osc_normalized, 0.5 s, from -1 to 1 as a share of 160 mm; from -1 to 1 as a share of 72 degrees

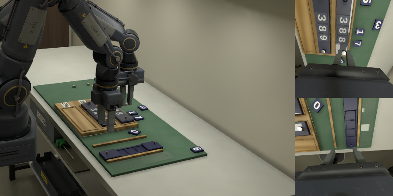R 349 -248 105, 0 0 -100, 2 -100 0, 57. L 506 -75 93, 0 0 -100, 100 0 0, 15. Base. Camera -213 -1474 726, 46 81 -36, 88 -48 6

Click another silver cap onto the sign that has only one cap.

[0.000, 0.000, 0.000, 0.000, 0.000, 0.000, -0.03, -0.039, -0.099, -0.033, 0.000, 0.000, 0.000, 0.99, 0.000, 0.000, 0.000]
